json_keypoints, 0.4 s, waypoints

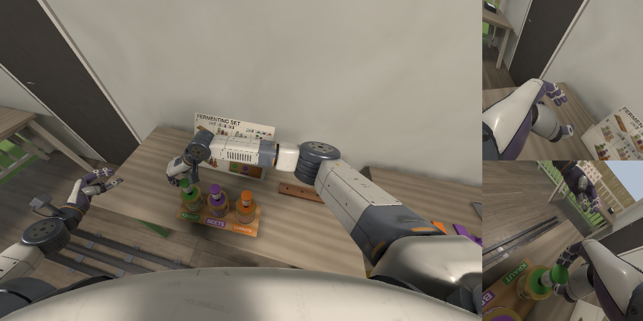R 443 222 227, 2 2 -100, -4 100 2, 34, tips 14 21 124, 25 68 125, 6 70 125, -10 43 56, -22 42 52. L 437 460 275, 75 -57 -34, -60 -80 0, 45, tips 15 -17 125, 23 -77 125, 6 -76 125, -10 -40 66, -22 -39 60. Base. Head 0 52. Camera 125 -1 769, 62 0 -79, 0 -100 0
{"right": {"points": [440.8, 218.9, 346.5, 444.1, 194.8, 226.0, 442.2, 248.4, 227.1], "thumb": [13.9, 20.5, 124.2], "index": [24.6, 68.5, 125.0], "middle": [6.0, 69.8, 125.0], "ring": [-9.8, 43.1, 56.3], "little": [-22.0, 41.8, 51.6]}, "left": {"points": [347.3, 527.5, 316.6, 417.8, 433.8, 275.3, 456.8, 485.4, 275.4], "thumb": [15.2, -17.0, 124.7], "index": [23.5, -76.9, 125.4], "middle": [6.4, -76.5, 125.0], "ring": [-9.8, -40.2, 66.1], "little": [-21.6, -39.0, 59.7]}, "base": [0.0, 0.0, 0.000], "head": [-0.002, 0.907]}

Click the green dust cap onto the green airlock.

{"right": {"points": [440.5, 218.5, 337.9, 443.5, 201.5, 217.6, 442.1, 240.5, 218.4], "thumb": [18.3, 46.2, 117.3], "index": [21.7, 56.4, 122.1], "middle": [5.6, 56.7, 120.9], "ring": [-10.0, 42.4, 55.9], "little": [-21.9, 41.8, 50.6]}, "left": {"points": [347.4, 527.8, 316.2, 417.9, 434.1, 274.9, 456.9, 485.6, 275.0], "thumb": [15.3, -16.9, 124.7], "index": [23.5, -77.0, 125.4], "middle": [6.4, -76.6, 125.1], "ring": [-9.9, -40.0, 66.8], "little": [-21.4, -39.1, 59.7]}, "base": [0.0, 0.1, 0.000]}
